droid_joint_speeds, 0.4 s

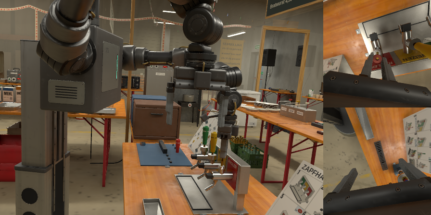R joints 141 47 -135 122 -69 25 -124, 437 -360 1170, 0 0 -100, 99 17 0, 110. L joints 95 -2 -111 70 -71 11 148, 569 28 978, 0 0 -100, 26 97 0, 23. Torso joints 825. Base. Camera 409 -988 1287, -8 99 -15, 99 9 7

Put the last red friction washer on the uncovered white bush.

[0.00, 0.00, 0.00, 0.00, 0.00, 0.00, 0.00, 0.00, -0.02, 0.00, -0.01, -0.01, 0.01, -0.02, 0.00, 0.84, 0.000, 0.000, 0.000, 0.000]
